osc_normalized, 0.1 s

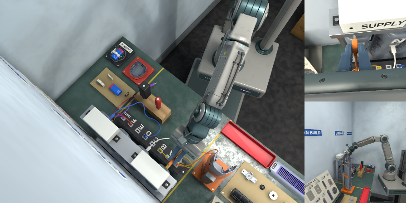R 669 -78 372, 64 -25 -72, -36 -93 0, 10. Camera 804 -52 1351, -30 -17 -94, -37 93 -5

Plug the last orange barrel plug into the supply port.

[0.033, 0.002, 0.006, 0.007, 0.012, -0.001, 1.00]
